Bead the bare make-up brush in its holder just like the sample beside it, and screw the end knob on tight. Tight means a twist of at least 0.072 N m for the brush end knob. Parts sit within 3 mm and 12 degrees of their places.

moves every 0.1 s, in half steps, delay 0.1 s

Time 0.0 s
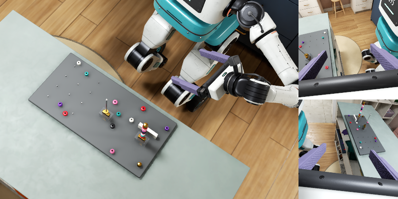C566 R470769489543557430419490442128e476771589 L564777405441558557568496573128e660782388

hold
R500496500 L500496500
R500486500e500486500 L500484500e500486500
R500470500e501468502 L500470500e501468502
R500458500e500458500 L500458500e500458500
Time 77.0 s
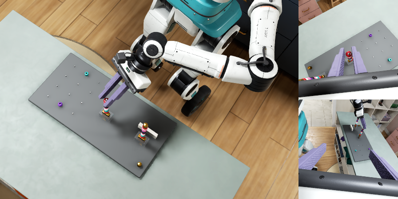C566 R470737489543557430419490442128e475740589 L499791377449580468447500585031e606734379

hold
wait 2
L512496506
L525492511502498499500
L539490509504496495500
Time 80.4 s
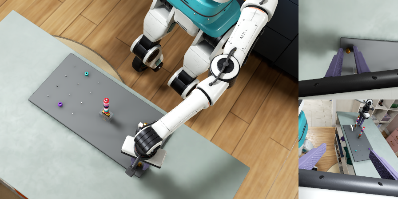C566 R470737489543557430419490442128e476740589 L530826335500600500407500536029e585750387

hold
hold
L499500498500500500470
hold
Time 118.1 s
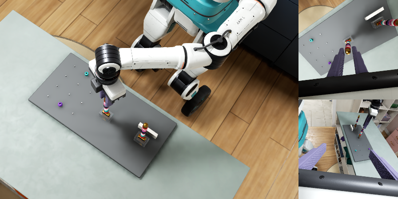C566 R470737489543557430419490442128e476740589 L501791378500600500557500418023e574733394

L500500500500394500500
L500500500500392500500
L500500500500392500500
L500500500501400502500
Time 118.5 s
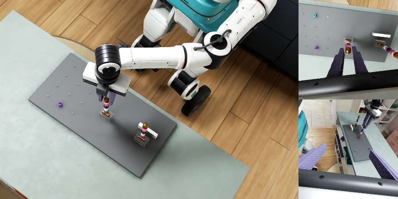C566 R470737489543557430419490442128e476740589 L501791378500600500597500477023e573733394

L500500500501438502500
L500500500500478500500
hold
L500500500500502500477
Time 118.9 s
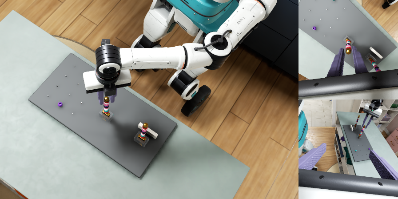C566 R470737489543557430419490442128e476740589 L501791378500600500597501525023e574733394

hold
L500500500500500500500
hold
hold
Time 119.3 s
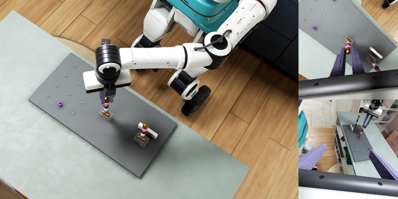C566 R470737489543557430419490442128e476740589 L501791378500600500597500525015e574733394

hold
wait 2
L500500500500546500500
L500500500500592500500
L500500500500608500500
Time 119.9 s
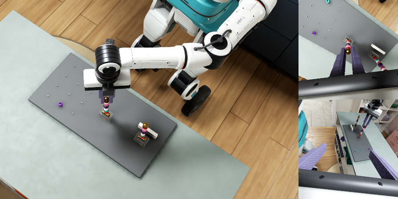C566 R470737489543557430419490442128e476740589 L501791378500600500600500501015e574733394

L500500500500608500500
L500500500500608500500
L500500500498602501500
L500500500498564501500
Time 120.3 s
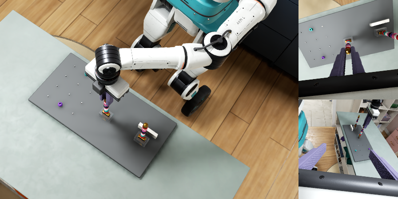C566 R470737489543557430419490442128e476740589 L501791378500600500570500428015e574733394

hold
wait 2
L500500500500500500514
L500500500500500500508
hold
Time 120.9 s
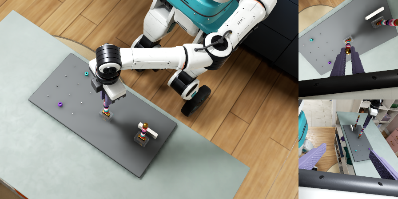C566 R470737489543557430419490442128e476740589 L501791378499600500555500417014e574733394

hold
hold
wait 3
L500494500500500500517
L500484500
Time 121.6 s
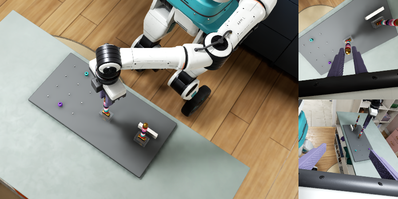C566 R470737489543557430419490442128e476740589 L501791378499600500555500417022e574733394

L498468501498500501500
L500454500496498505500
L505444504492492513500
L515440507488486521500
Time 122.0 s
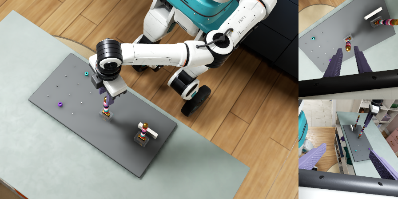C566 R470737489543557430419490442128e476740589 L500784378497600498556500417040e575730394

L525444514487484527500e584472456
L534450520487484529500
L540462525487484529500
L540472525488484531500
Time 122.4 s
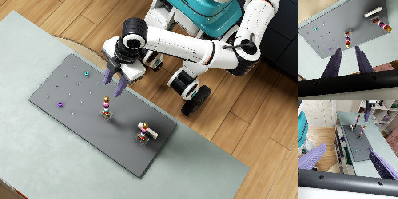C566 R470737489543557430419490442128e476740589 L506772381479597486565503424039e593724385

L535480521490484530500
L529486519491486529500
L518490514492490526500
L509494509495492521500
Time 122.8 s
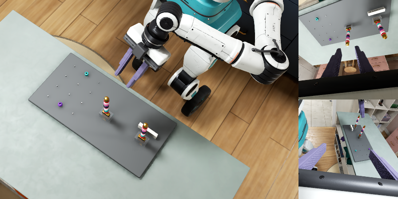C566 R470737489543557430419490442128e476740589 L513767386460588474572512431039e610725380

L502498503498494511500
L501500502500498503500
L500502500
hold
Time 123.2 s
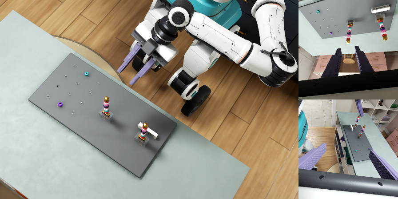C566 R470737489543557430419490442128e476740589 L515766387452582469573518434039e615726379

hold
hold
hold
hold
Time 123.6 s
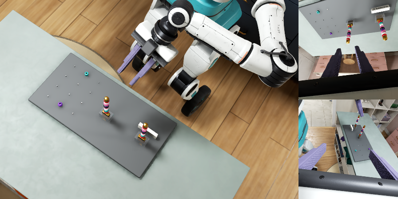C566 R470737489543557430419490442128e476740589 L515766387452582469573518434039e615726379

hold
hold
hold
hold
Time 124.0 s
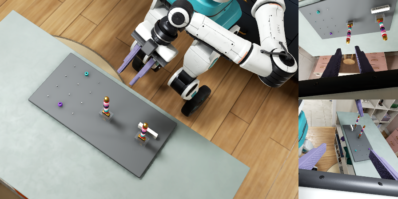C566 R470737489543557430419490442128e476740589 L515766387452582469573518434039e615726379

hold
hold
hold
hold
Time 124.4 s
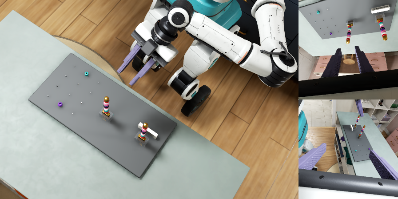C566 R470737489543557430419490442128e476740589 L515766387452582469573518434039e615726379

done
